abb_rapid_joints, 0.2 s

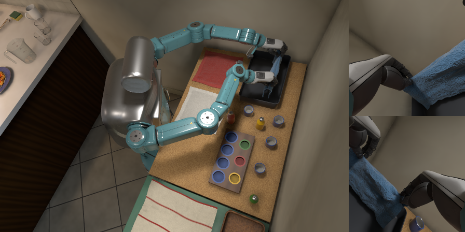R joints 99 -8 -90 58 28 -72 88, 704 81 947, 40 5 -92, 91 -16 39, 0, tips 15 36 125, 22 51 126, 6 51 124. L joints 88 35 -68 68 43 -45 30, 777 258 948, 40 4 -92, -91 16 -39, 0, tips 17 -43 123, 22 -58 126, 5 -56 125. Torso joints 213. Base. Camera 440 -572 1984, -19 44 -88, 98 1 -21
T_ROB_R: MoveAbsJ [98.7,-8.2,-89.7,57.7,27.7,-72.0,87.6], vmax, fine, tool0;
T_ROB_R: g_MoveTo 0.0;
T_ROB_R: Set_thumb [15.1,36.1,124.6];
T_ROB_R: Set_index [21.9,51.4,126.0];
T_ROB_R: Set_middle [6.4,50.9,124.2];
T_ROB_L: MoveAbsJ [88.1,35.5,-68.1,68.4,42.5,-45.0,30.0], vmax, fine, tool0;
T_ROB_L: g_MoveTo 0.0;
T_ROB_L: Set_thumb [16.6,-43.0,123.4];
T_ROB_L: Set_index [22.0,-57.9,126.4];
T_ROB_L: Set_middle [4.9,-55.7,124.6];
Set_torso [212.7];
Set_base [0.0,0.0,0.0];

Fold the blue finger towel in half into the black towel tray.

T_ROB_R: MoveAbsJ [99.6,-8.2,-90.0,56.7,25.5,-71.2,88.1], vmax, fine, tool0;
T_ROB_R: Set_thumb [19.8,73.8,105.3];
T_ROB_R: Set_index [17.9,22.9,110.8];
T_ROB_R: Set_middle [5.3,41.8,119.2];
T_ROB_L: MoveAbsJ [88.9,33.8,-67.4,66.1,40.7,-43.1,30.2], vmax, fine, tool0;
T_ROB_L: Set_thumb [20.1,-74.7,105.6];
T_ROB_L: Set_index [18.7,-30.0,112.4];
T_ROB_L: Set_middle [5.0,-45.7,119.4];
Set_base [-0.1,0.0,0.0];
